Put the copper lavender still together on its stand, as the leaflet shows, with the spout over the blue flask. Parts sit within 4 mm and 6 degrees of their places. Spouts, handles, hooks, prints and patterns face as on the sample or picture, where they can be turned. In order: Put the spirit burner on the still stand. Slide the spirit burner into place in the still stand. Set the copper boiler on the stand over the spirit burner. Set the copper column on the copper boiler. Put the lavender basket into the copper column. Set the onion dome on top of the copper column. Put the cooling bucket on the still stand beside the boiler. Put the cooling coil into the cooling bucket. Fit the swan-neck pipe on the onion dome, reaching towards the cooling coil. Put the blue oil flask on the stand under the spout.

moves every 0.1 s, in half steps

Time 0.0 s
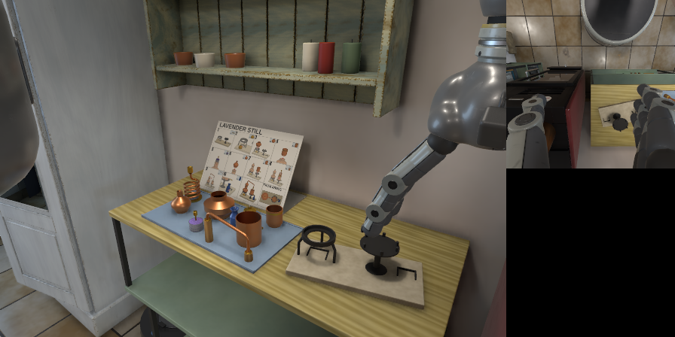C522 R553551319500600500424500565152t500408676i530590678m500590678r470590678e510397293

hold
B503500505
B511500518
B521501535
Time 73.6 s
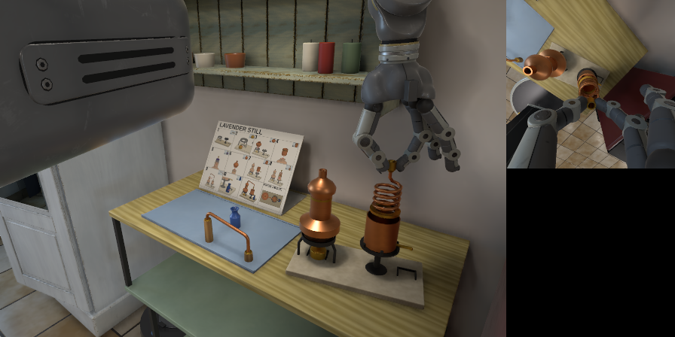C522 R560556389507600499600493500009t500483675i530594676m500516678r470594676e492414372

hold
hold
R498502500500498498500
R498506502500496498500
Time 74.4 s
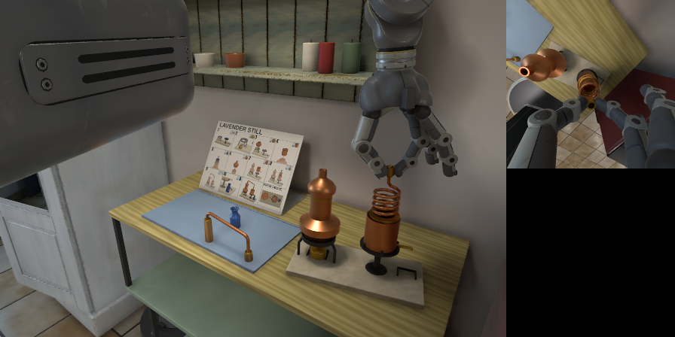C522 R560559389508600500600492502009t500483675i530594676m500516678r470594676e492415372

Re500508506
R500502500
hold
hold
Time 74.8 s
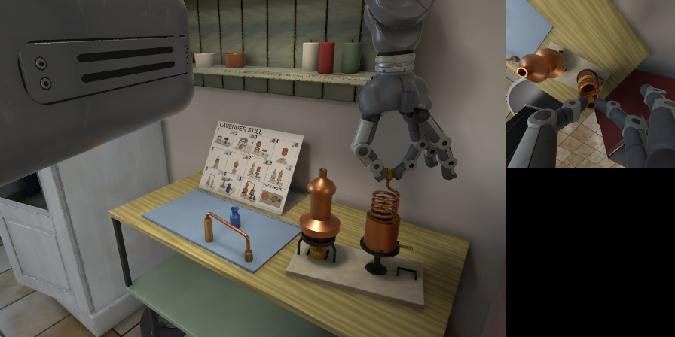C522 R560561389508600500600492502009t500483675i530594676m500516678r470594676e492417373

R500510500
R500524500
R500534500
R500538500t500510496m500481492
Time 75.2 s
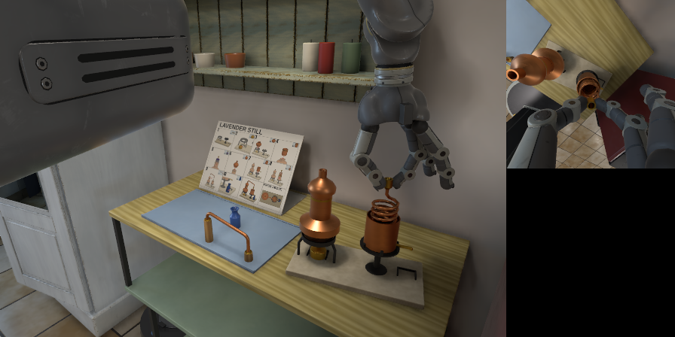C522 R560567389508600499600492502009t500483675i530594676m500516678r470594676e494420374

R500542498
R500540498
R500530500
R500520500
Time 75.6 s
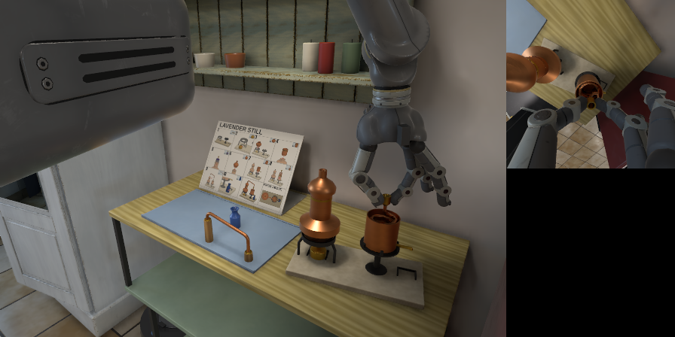C522 R560574389508600499600492502009t500483675i530594676m500516677r470594676e498425376

R498510500
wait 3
Rt500505498m500490496
Rt500499500m500499500
Rt500499500m500501500
Rt500498500m500503500
Rt500497500m500504500
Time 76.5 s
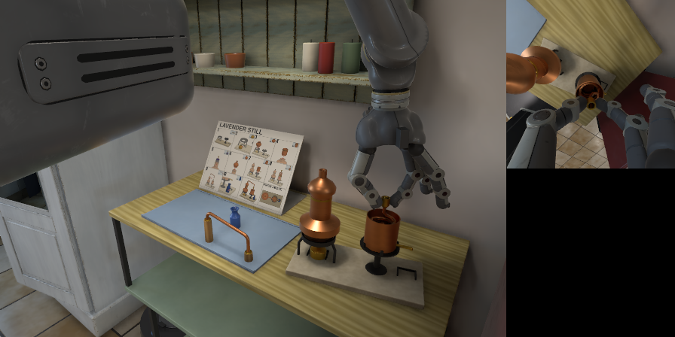C522 R560575389508600500600492502013t500481675i530594676m500518678r470594676e498426376

Rt500493500i500509496m500506500r500509496
Rt500493500i500517491r500519490
Ri500517490r500518490
Ri500516489r500516490
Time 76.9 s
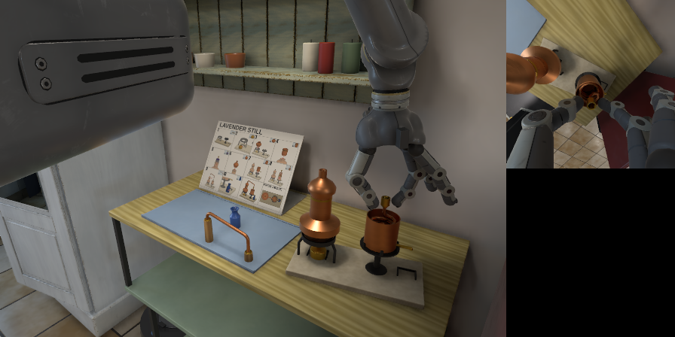C522 R560575389508600500600492502024t500475675i530606671m500523678r470607670e498426376

Ri500514489r500513491
R500488500i500511492r500510492
R500468500i500507495r500506495
R500454500500498500500i500503497r500503497
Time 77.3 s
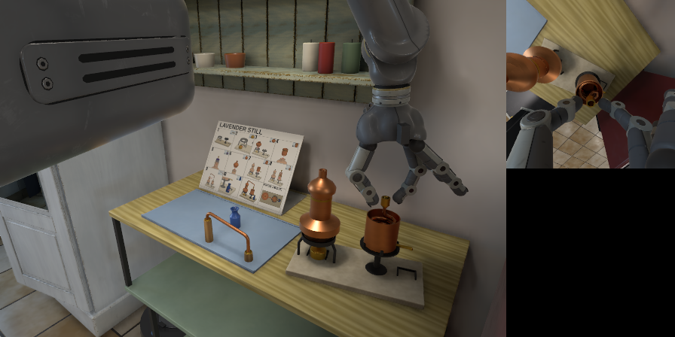C522 R560572389508600500600492502027t500474675i530624658m500524678r470623659e497424375

R498454502500494502500
R498466502500494502500i500501499
R498484500i500503497r500504496
Ri500503497r500505496
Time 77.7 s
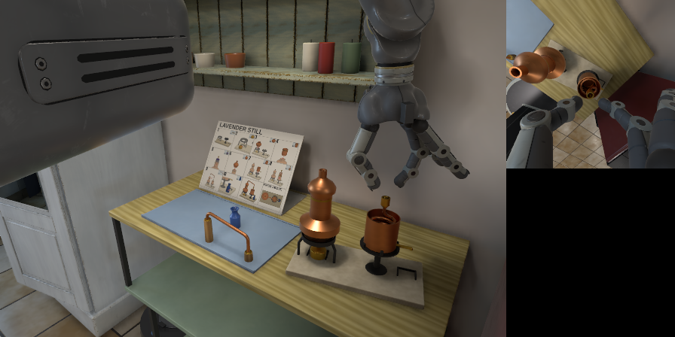C522 R560565389508600500600492505027t500474675i530621660m500524678r470621661e495419373

Ri500505496
Rr500503497
Ri500505496
Rm500501500
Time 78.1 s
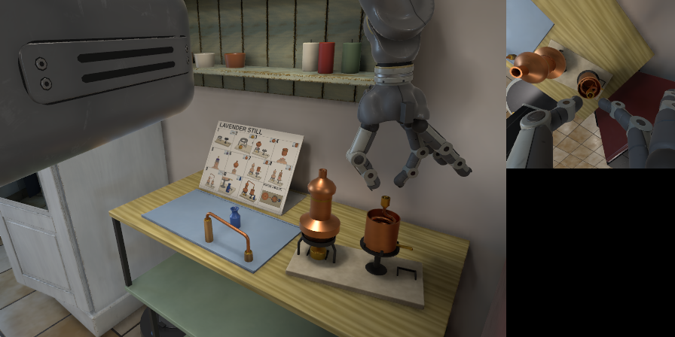C522 R560565389507600500600493505027t500474675i530624658m500524678r470625657e495419373

Rt500490504i500497502m500510503r500495504
Rt500472507i500486511m500531506r500485512
Rt500447504i500474517m500544504r500474517
Rt500444497i500473516m500554497r500473516
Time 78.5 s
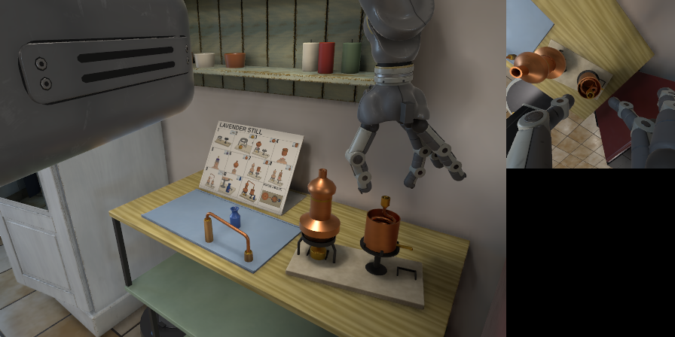C522 R560565389507600500600493505080t500449683i530611667m500552684r470611668e495419373

Rt500461494i500479510m500538494r500480510
Ri500489505
Rt500489496m500507497
Rm500503499r500498501
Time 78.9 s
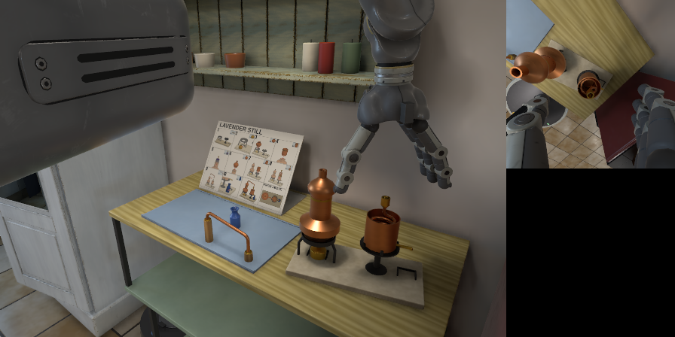C522 R560565389507600500600493505152t500411677i530591678m500589678r470592677e495419373

R500496500t500500499i500495501m500496500r500494501
R498480502498496502500t500511500i500488500m500488500r500487501
R489464509498492502500t500512500i500488500m500488500r500488500
R466454530498488504500t500510499i500490499m500490499r500489499
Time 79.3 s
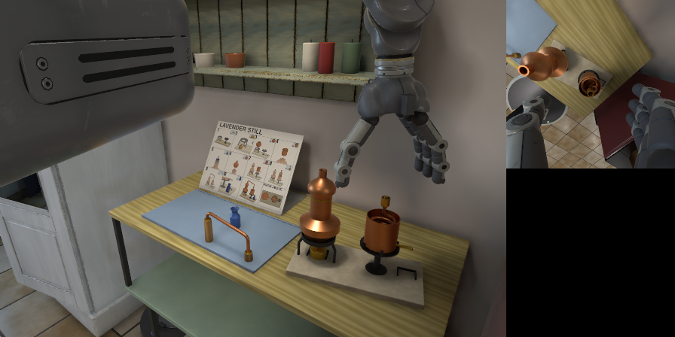C522 R559561390507600500599493508138t500417677i530579679m500579679r470579679e493416373

R443456551496482506500t500507499i500489499m500489499r500490499
R424476570496478508500t500506500i500489500m500489500r500489500
R412496578495476510500t500506500i500488500m500488500r500488500e447508523
R404510573495474510500t500507499i500487500m500487500r500487500
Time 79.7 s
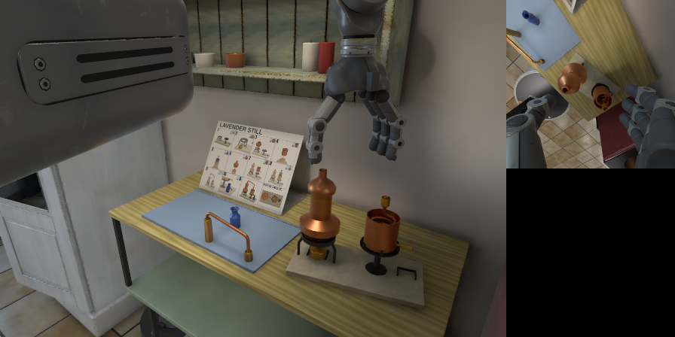C522 R543555404501600497597499524117t500425676i530566678m500566678r470566678e482414375

R398514567495472510500t500508499i500488500m500488500r500488500
R391514550497472510500t500509499i500488500m500488500r500488500
R386514534497472512500t500510500i500488500m500488500r500488500
R383514514499472512500t500510500i500488500m500488500r500488500
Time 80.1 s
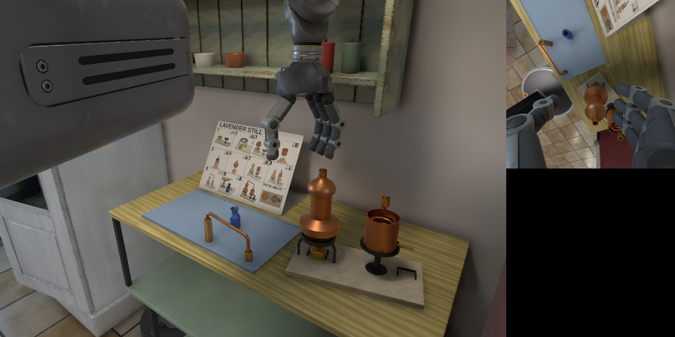C522 R519558415495600494589507544093t500435676i530551678m500551678r470551678e472415378

R382516500499472512500t500511500i500488500m500488500r500488500
R384526488499472512500t500511500i500488500m500488500r500488500
R391540482499472512500t500511500i500488500m500488500r500488500
R407566483499474512500t500512500i500488500m500488500r500488500
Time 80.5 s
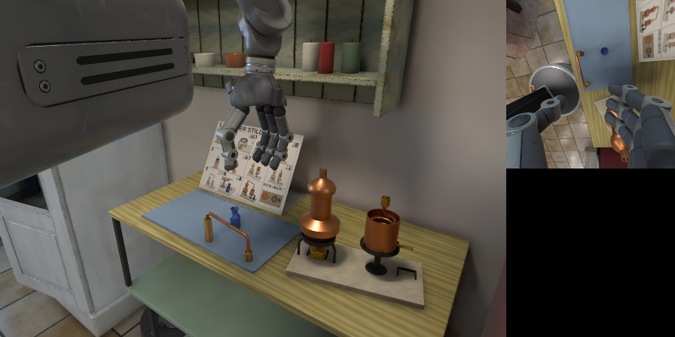C522 R496563414489599492579514560069t500445676i530538678m500538678r470538678e466413378

R429588486499476512500t500512500i500488500m500488500r500488500
R454598490501478512500t500512500i500488500m500489500r500488500e524568535
R476594495501482510500t500512500i500495500m500495500r500495500e530570532
R488574497502488506500t500512500i500495500m500496500r500495500
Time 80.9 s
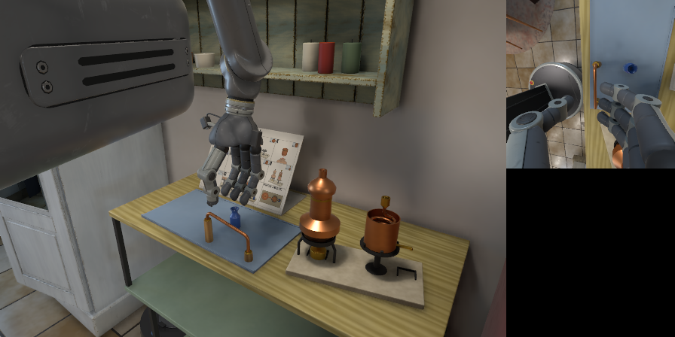C522 R482585411482598489564520574040t500460676i530524678m500524678r470524678e470427386

R498548500502492504500t500512500r500498500
R502522500t500512500i500498500m500498500
Rt500501500i500498500m500498500r500498500
R500500500t500504498i500497499m500496499r500496499
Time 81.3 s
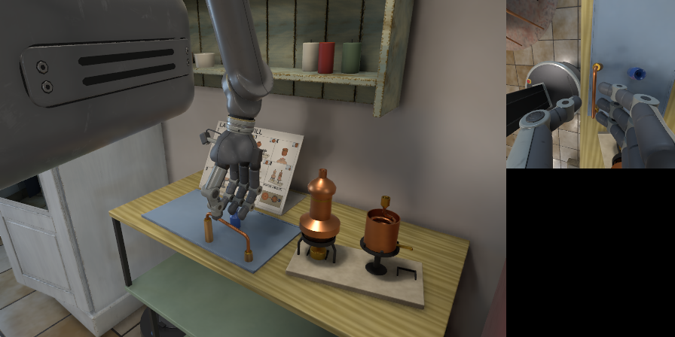C522 R481591411480597488560521577026t500472676i530521678m500522678r470522678e473433387

Rt500502500i500499500m500500501r500499500
R500502500t500506499i500498500m500499500r500499500
R502512500t500509498i500497499m500497499r500497499
R502524500t500500501i500501500m500501499r500501500
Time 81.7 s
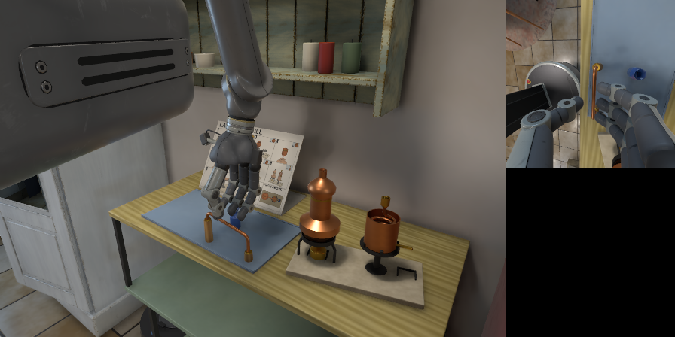C522 R481592411480597489561521577020t500476675i530519678m500520678r470519678e473434388

R502528500t500500501i500503500m500502500
R500526500r500503501
R500522500
R500518498
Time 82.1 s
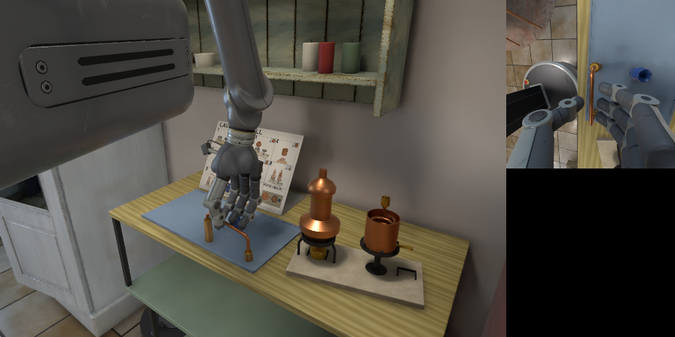C522 R482598411480597489561521577021t500476676i530521678m500521678r470521678e475439389

hold
R500502500
hold
Rt500504500i500496500m500496500r500495500
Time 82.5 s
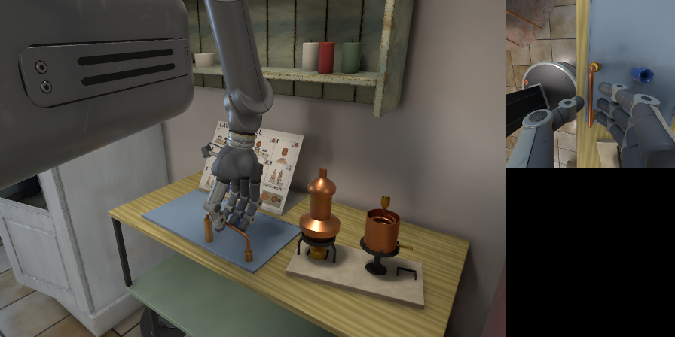C522 R482599411480597489561521577021t500476676i530521678m500521678r470521678e475440390

hold
Rt500504500i500496500m500496500r500495500
Rt500504500i500496500m500496500r500495500
Rt500504500i500496500m500496500r500495500
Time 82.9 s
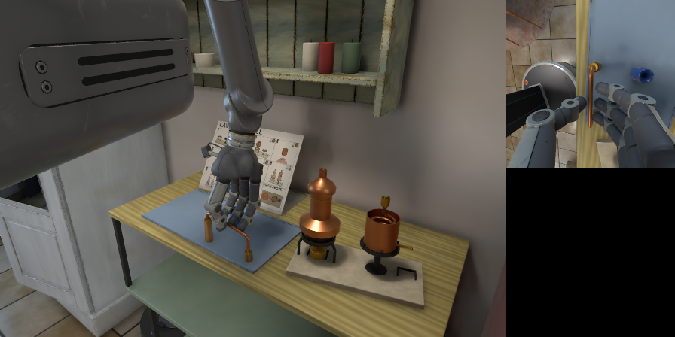C522 R482599411480597489561521577011t500481676i530516678m500516678r470515678e475440390

Rt500504500i500496500m500496500r500494500
Rt500504500i500496500m500496500r500494499
Rt500499500i500496500m500496500r500499499
Rt500499500i500496500m500495500
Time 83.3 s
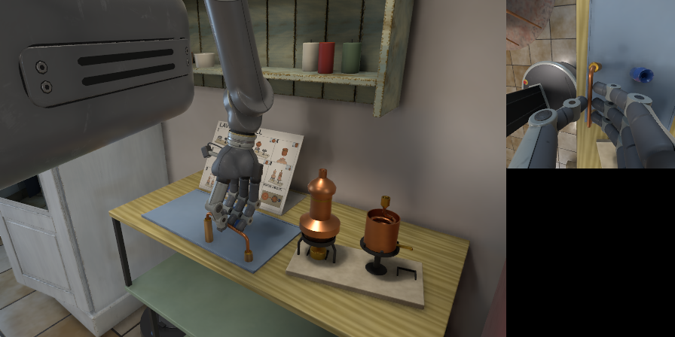C522 R482599411480597489561521577006t500483676i530512678m500512678r470512678e475440390

Ri500495500m500495500
Ri500495500m500501500
Rt500506498i500499499m500499499r500498499
Rt500511496i500498498m500497498r500496499
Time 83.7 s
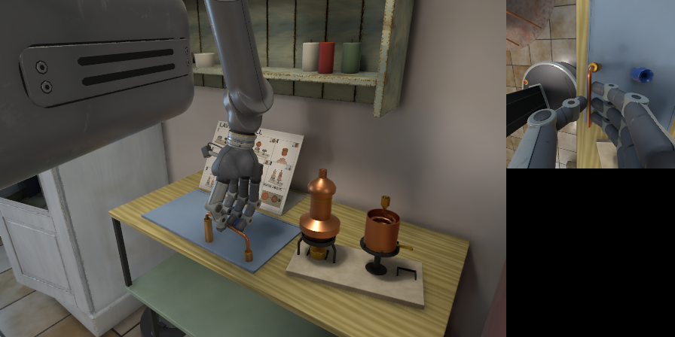C522 R482599411480597489561521577006t500482676i530509678m500511678r470512678e475440390

Rt500514494i500497497m500494497r500494498
Rt500512495i500495498
Ri500494498m500493498r500494498
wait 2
R500490500m500493497r500494498
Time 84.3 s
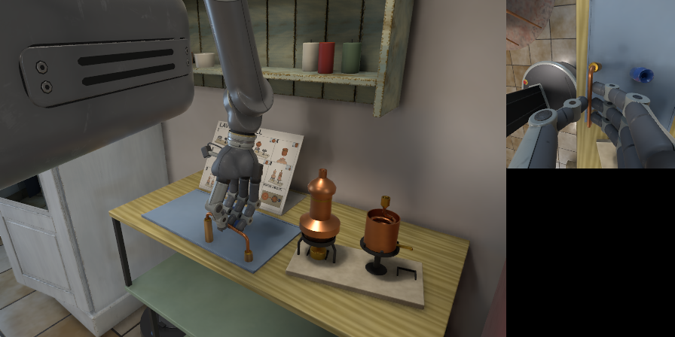C522 R482599411481597489561521577003t500484675i530510678m500510678r470511678e475440390

R500480500
R500472498
R502464498500498500500
R510444493500496500500
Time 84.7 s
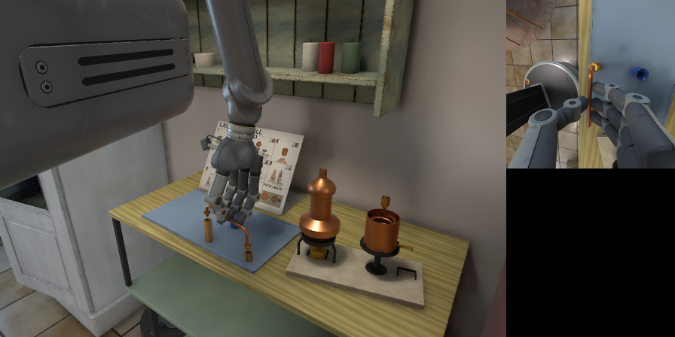C522 R482594411481597489560521577003t500484675i530509678m500510678r470511678e474435388

R523428483500494500500
R546420466500492500500
R564422453498490502500
R577434444498488502500
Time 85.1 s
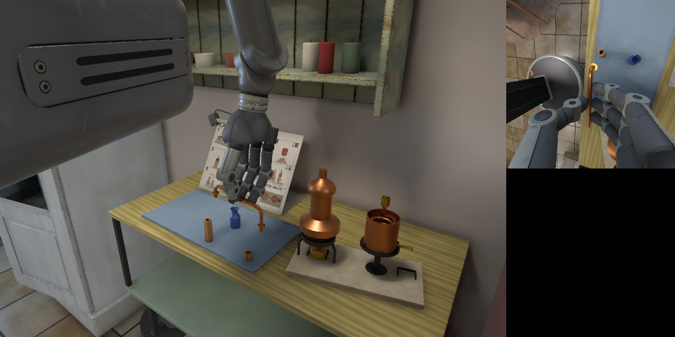C522 R491577404481598488555520581003t500484675i530509678m500510678r470511678e478420380

R585446438498488500500
R589452439498488500500e536464464
R593454443498488500500e536472466
R597456451498488500500e540478468
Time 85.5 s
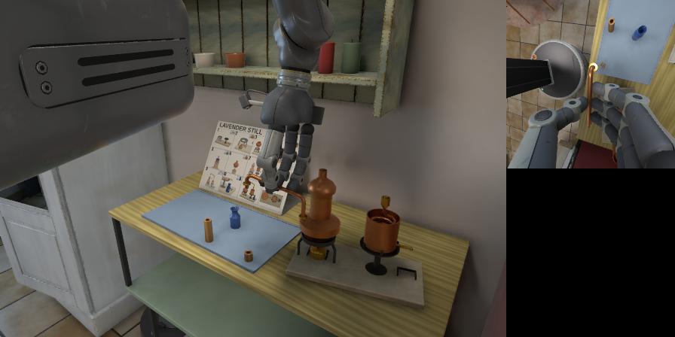C522 R508567392482597487549521585003t500484675i530509678m500510678r470511678e486411371

R602458463498488500500e539486472
R605458491498488500500
R603460515498488500500
R594470533498490500500
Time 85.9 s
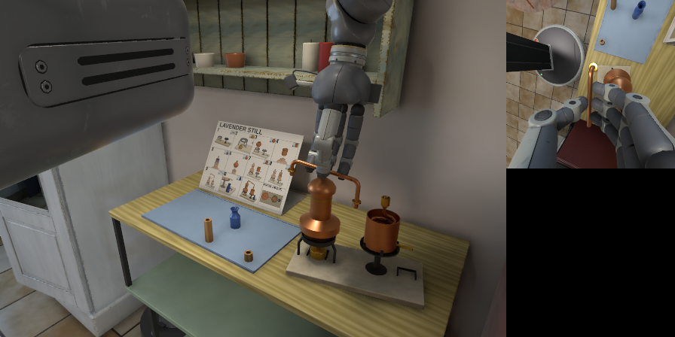C522 R530557387483597484541521589003t500484675i530509678m500510678r470511678e495410367

R578482542500492500500
R556496535500494500500
R535506522
R515508511500498498500t500510496i500495498r500493497
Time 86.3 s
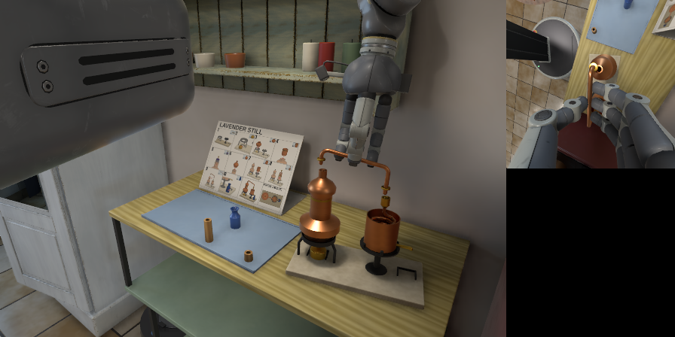C522 R546555394484597483535522591003t500484675i530509678m500510678r470511678e501416368

hold
hold
hold
R500504500502500498500
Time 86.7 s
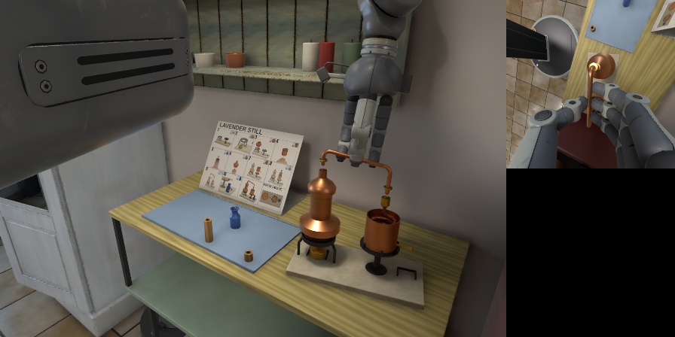C522 R547555395485597483535522591003t500484675i530510678m500510678r470510677e501417369

R500508502
R498508502502502498500
R500508500
R500510500
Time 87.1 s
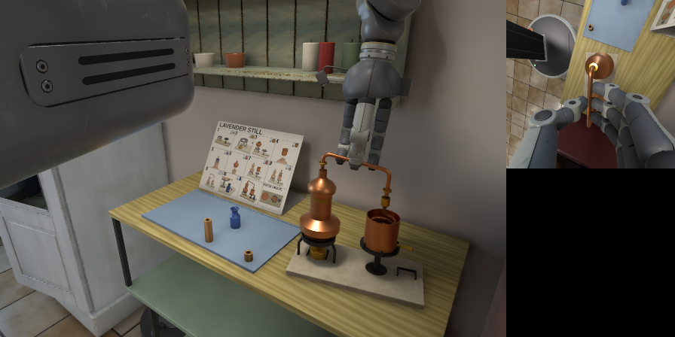C522 R547557396486598484536520591003t500484675i530510678m500510678r470510677e501417369

R500512500
R500514500
R500514500
hold
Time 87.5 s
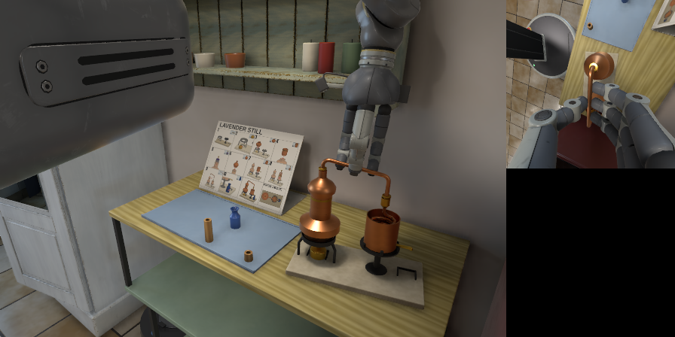C522 R547560396486598484536520591003t500484675i530510678m500510678r470510677e502419370

hold
hold
Ri500496498m500494498r500495498
Rt500499502i500510503m500506503r500506502
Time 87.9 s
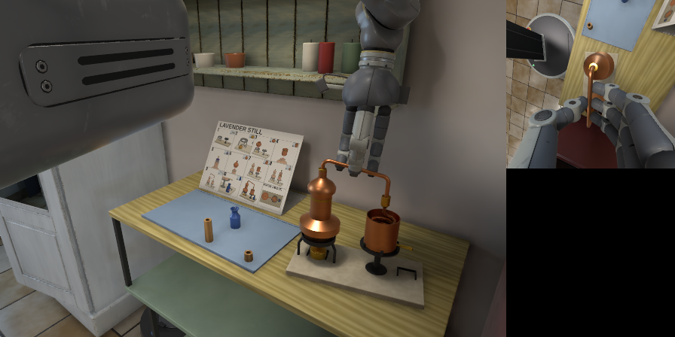C522 R547560396486598484536520591003t500484675i530510678m500510678r470511677e502419370

Rt500471509i500545509m500533508r500552508
Rt500445508i500590496m500550507r500582499
R500502500t500435500i500590483m500560500r500598477
Rt500450494i500562477m500543495
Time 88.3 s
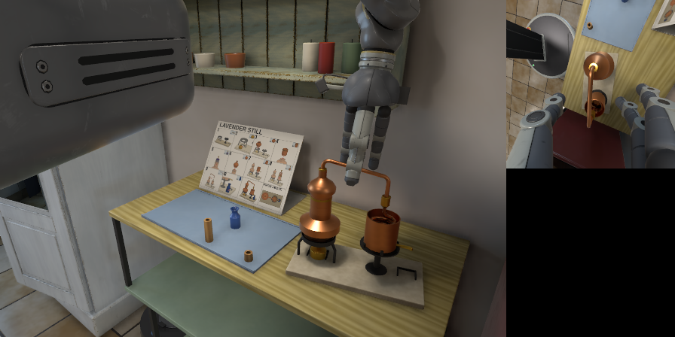C522 R547560396486598484536520591095t500440685i530589680m500558686r470588679e502419370

Rt500470492i500528484m500533492
Rt500484494i500515489r500513489
Rt500490496i500510491r500506495
R500496500i500508493
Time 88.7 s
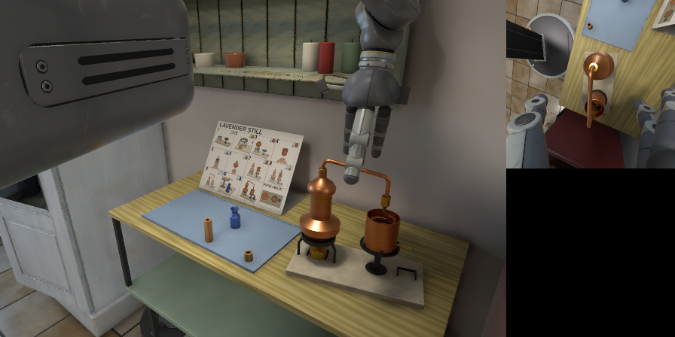C522 R547560396486598484536520591152t500409677i530621660m500590679r470624657e502419370

R498480500t500497499
R488464505
R455466524
R420480544500498500500t500505500m500496500
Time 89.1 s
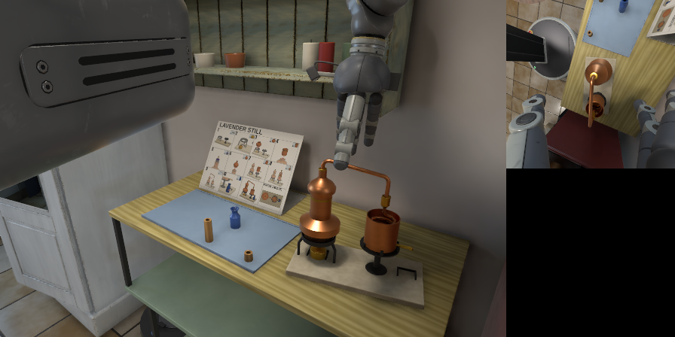C522 R543555398486598485536519591152t500407676i530625657m500590678r470625657e498415369

R397498555504490498500t500513500m500488500
R389510558508480496500e433482519
R389516556512468493500t500510499m500490499
R387522558517458489500t500508499m500490499
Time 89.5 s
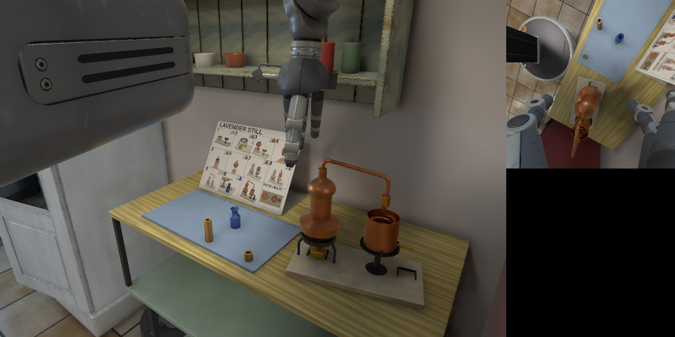C522 R516557412493599490519511598131t500421676i530625657m500576678r470625657e484411372

R389528558519450485500t500507500m500489500
R395536559519448483500t500506500m500488500
R405554557517448481500t500507500m500488500
R415570556515448481500t500507500m500488500
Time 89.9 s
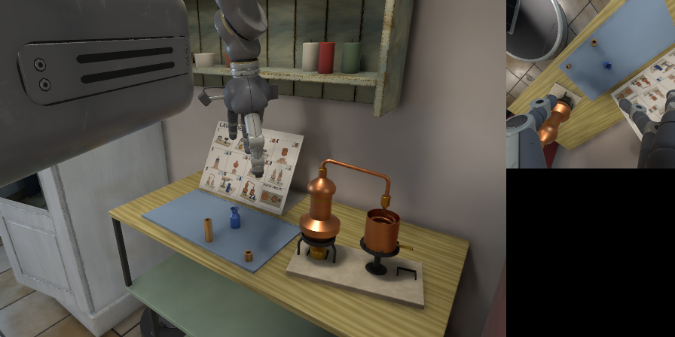C522 R494567425507600503480499598109t500429676i530625657m500561678r470625657e469412377

R433588553513448479500t500508500m500488500
R452602546513450477500t500508499m500488500
R468608534511456477500t500509500m500488500
R479600523507464480500t500509500m500488500
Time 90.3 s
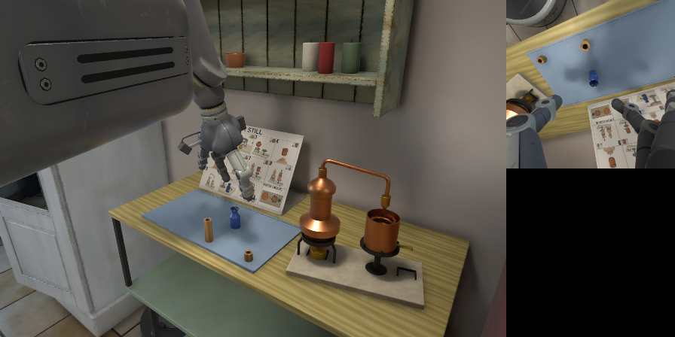C522 R484589434520597515446498584085t500438676i530625657m500547678r470625657e452429387

R489578513505474484500t500510500m500488500
R500552506505482490500t500510500m500488500
R504526500t500509500m500495500
Rt500511500m500495500
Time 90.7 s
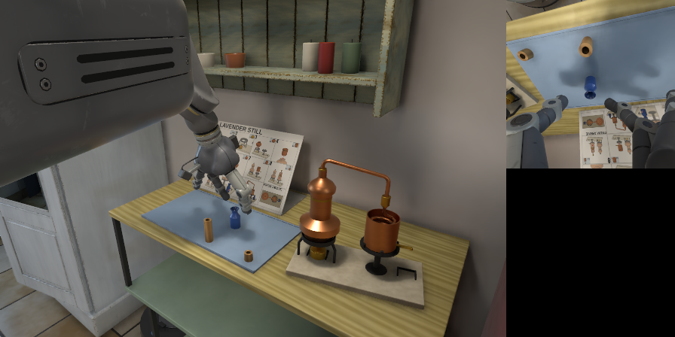C522 R483598436524595520437500578064t500448676i530625657m500535678r470625657e445441391

Rt500511500m500496500
R500500498500500498500t500512500
Rt500512500
Rt500502499m500496499
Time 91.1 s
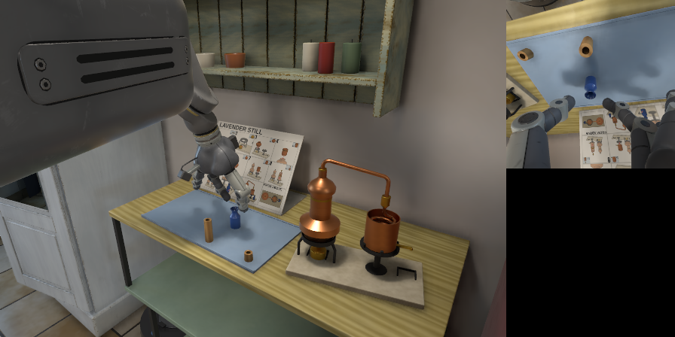C522 R483598436525595520437500578047t500461676i530625657m500532678r470625657e444442391

R502500500t500504499i500496504m500490498r500496503
Rt500502500i500500501m500499500r500499500
Rt500507499i500497502m500495499r500498502
R502500500t500503500i500501499m500505501r500503498
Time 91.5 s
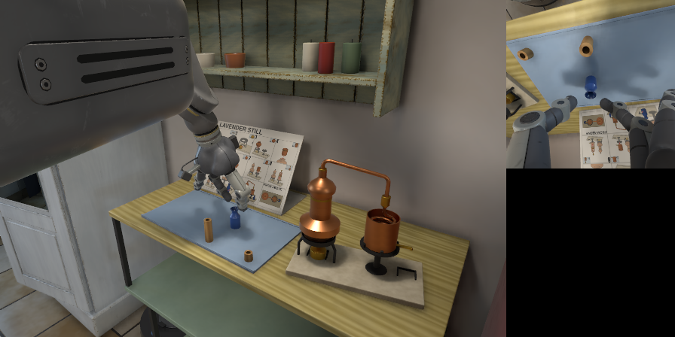C522 R483599436525595520437500578038t500465675i530621660m500526677r470623658e444442391

Rt500503500i500503497
Ri500505496
Ri500505496
R500500500i500503497
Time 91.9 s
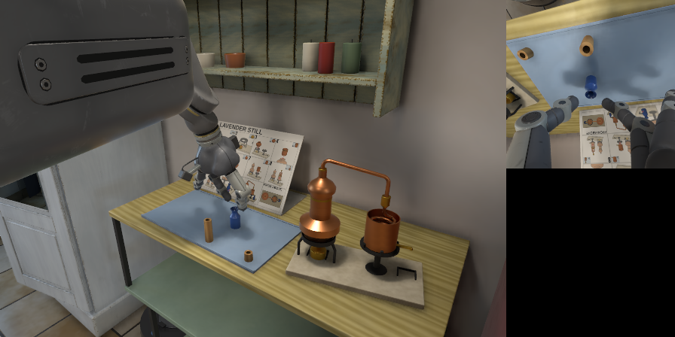C522 R484599436525595520437500578040t500467676i530625657m500530678r470625657e444442391

R500510500i500501499
R500528500
R498542500i500502498
R498548500
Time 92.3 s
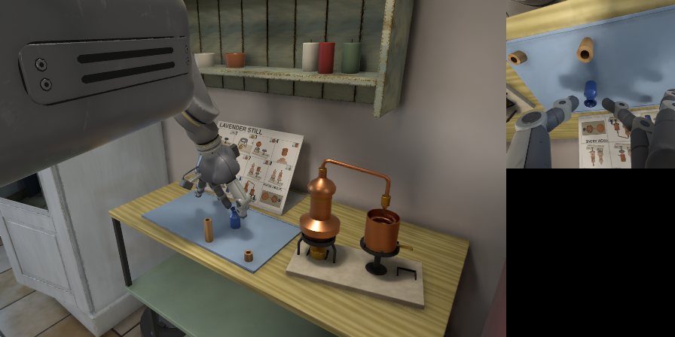C522 R483605436525595519437500578040t500467676i530623658m500531678r470625657e444447392

R500542500
R500530500
R500518498
hold
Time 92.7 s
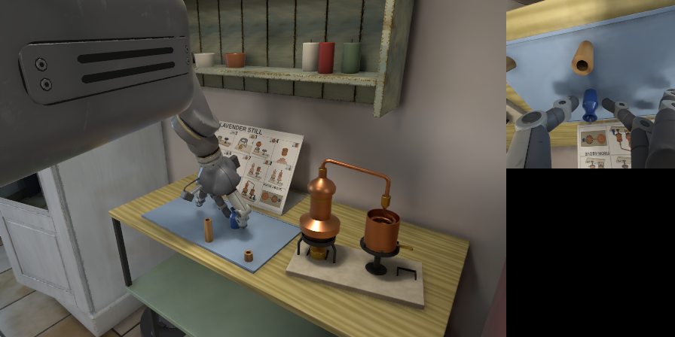C522 R483611436525595519437500578040t500467676i530623659m500531678r470625657e444454393

hold
Rt500504500i500502498m500496500
R500500500t500511500m500488500
Rt500511500
Rt500501500m500499500
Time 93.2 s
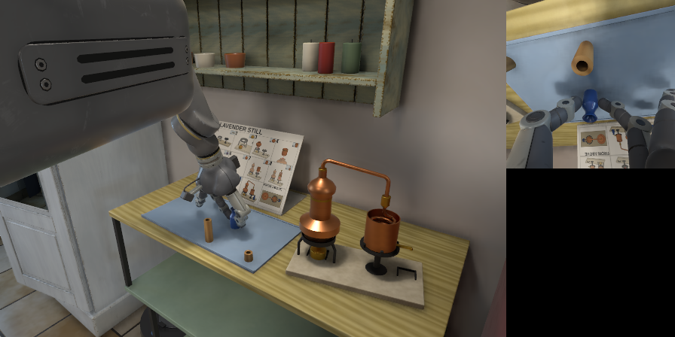C522 R483611436525595520437500578028t500473676i530622659m500524678r470625657e444454393

Rt500503499i500501499m500494498r500498501
Rt500507497i500498502m500487495r500495504
Rt500512496i500494505m500481493r500493506
Ri500492506m500483494r500492506
